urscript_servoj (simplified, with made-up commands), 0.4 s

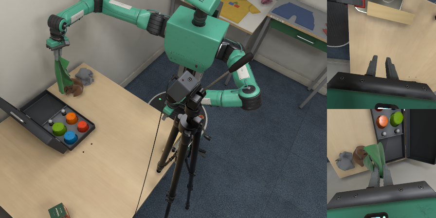R joints 123 84 -110 91 -91 89 -73, 543 -634 371, 25 -5 -97, 95 -17 26, 10. L joints 105 25 -120 119 -98 52 -1, 481 32 177, 13 -19 -97, 98 -10 15, 22. Torso joints 622. Base. Camera 1292 260 1418, -56 -17 -81, -43 90 11
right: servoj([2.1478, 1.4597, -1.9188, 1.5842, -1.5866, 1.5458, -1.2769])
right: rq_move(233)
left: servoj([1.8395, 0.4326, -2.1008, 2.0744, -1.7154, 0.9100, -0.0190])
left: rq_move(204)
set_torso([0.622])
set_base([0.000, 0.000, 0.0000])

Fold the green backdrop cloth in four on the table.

right: servoj([2.1543, 1.4382, -1.8727, 1.7284, -1.5745, 1.6366, -1.0102])
right: rq_move(243)
left: servoj([1.8236, 0.5056, -2.0889, 2.0933, -1.7206, 0.8551, -0.0275])
left: rq_move(195)
set_base([0.000, 0.000, 0.0003])
